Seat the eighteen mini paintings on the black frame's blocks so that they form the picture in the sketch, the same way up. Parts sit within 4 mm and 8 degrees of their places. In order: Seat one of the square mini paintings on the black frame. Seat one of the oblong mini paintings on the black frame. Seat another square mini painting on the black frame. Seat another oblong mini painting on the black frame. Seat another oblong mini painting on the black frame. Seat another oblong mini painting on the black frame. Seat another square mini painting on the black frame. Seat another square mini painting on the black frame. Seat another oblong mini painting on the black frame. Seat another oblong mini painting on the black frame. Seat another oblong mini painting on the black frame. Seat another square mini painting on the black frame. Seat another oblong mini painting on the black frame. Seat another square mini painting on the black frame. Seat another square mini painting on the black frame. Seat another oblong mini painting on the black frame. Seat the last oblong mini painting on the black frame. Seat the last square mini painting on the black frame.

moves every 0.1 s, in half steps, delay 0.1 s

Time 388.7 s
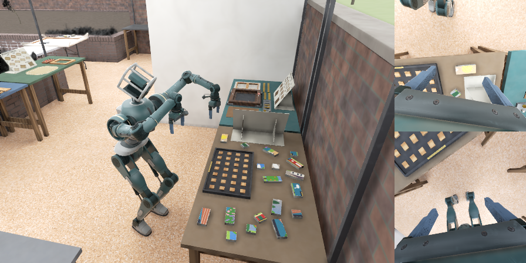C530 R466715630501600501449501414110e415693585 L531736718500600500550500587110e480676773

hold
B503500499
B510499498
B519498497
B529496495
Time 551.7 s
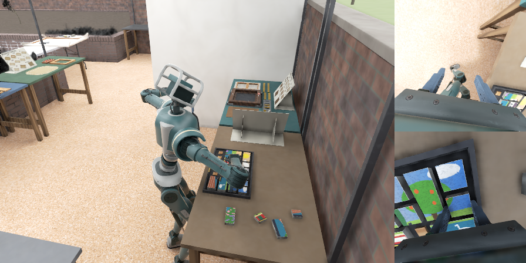C530 R550786567500600500478500403049e544706496 L479738730500600500597500476070e405692716

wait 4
R500500500
hold
hold
hold
R500500500500500500510
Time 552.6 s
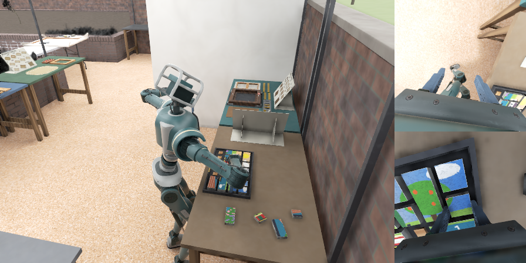C530 R550787567500600500478500403049e544706496 L478738730500600500597500476070e405692716

R500500500500500500505
hold
hold
R500494500
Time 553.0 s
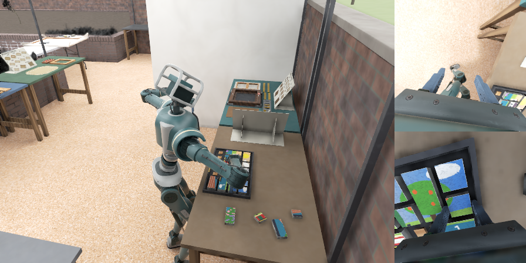C530 R550787567500600500478500403054e544706496 L479738730500600500597500476070e405692716

R500478500
R502458498500502500500
R505438491500504500500
R514436472500512500500
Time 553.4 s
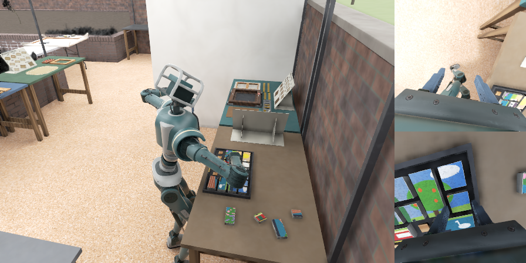C530 R551778566500600500476500403054e542702494 L479738730500600500597500476070e405692716

R534456439500528500500
R552480410500542500516
R560494397498548500500
R560498395498548500500
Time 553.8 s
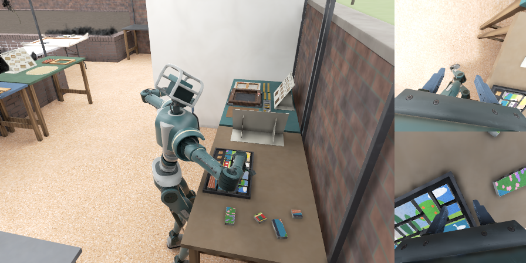C530 R561772548500600500450500413068e528699483 L478738730500600500597500476070e405692716

R560500395500548500500
R560502393500548500500
R560502393500548500500
R557506401498544500500
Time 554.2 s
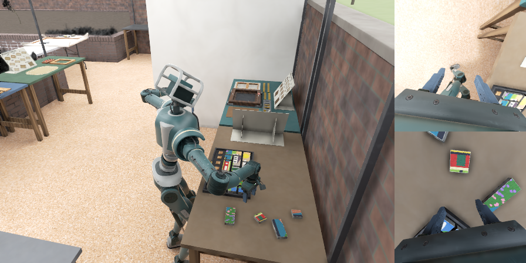C530 R573772525500600501423500436070e518697477 L478738730500600500597500476070e405692716

R549520416498538500500
R534536439500528498500
R520546467500516498500
R507542489
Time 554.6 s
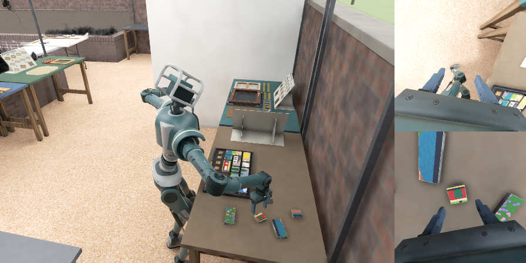C530 R581778511500600501411500455070e518698477 L478738730500600500597500476070e405692716

R502524498
R500506500
hold
hold
hold
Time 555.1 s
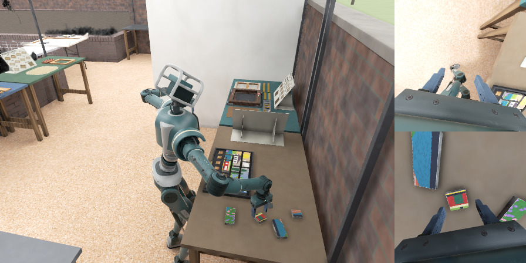C530 R581781511500600500411500455070e519699478 L479738730500600500597500476070e405692716

R504500501
R508498501
hold
R502500500500502500500
hold
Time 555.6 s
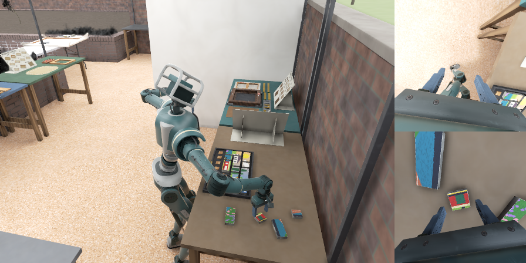C530 R582781511500600500411500455070e520699478 L479738730500600500597500476070e405692716

hold
hold
R500518500
R500534500500502500500
